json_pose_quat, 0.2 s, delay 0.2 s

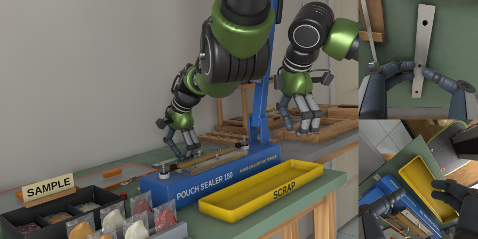R 333 -146 102, 0 0 -100, -87 49 0, 47, tips 0 -32 129, 12 31 131, -12 31 130. L 675 -97 6, 4 0 -100, 100 1 4, 12, tips 0 15 129, 12 -14 131, -12 -14 131. Base. Camera -113 570 292, 75 -64 -17, -66 -75 -9
{"right": {"position": [0.333, -0.146, 0.102], "rotation": [0.000, 0.503, -0.864, 0.000], "gripper": 0.047, "thumb": [0.000, -0.032, 0.129], "index": [0.012, 0.031, 0.131], "middle": [-0.012, 0.031, 0.130]}, "left": {"position": [0.675, -0.097, 0.006], "rotation": [0.013, 0.705, 0.709, 0.016], "gripper": 0.012, "thumb": [0.000, 0.015, 0.129], "index": [0.012, -0.014, 0.131], "middle": [-0.012, -0.014, 0.131]}, "base": [0.000, 0.000, 0.000]}

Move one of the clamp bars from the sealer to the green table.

{"right": {"rotation": [0.000, 0.503, -0.864, 0.001], "middle": [-0.012, 0.032, 0.130]}, "left": {"position": [0.674, -0.096, 0.005], "gripper": 0.022, "thumb": [0.000, 0.021, 0.129], "index": [0.012, -0.019, 0.131], "middle": [-0.012, -0.019, 0.131]}}
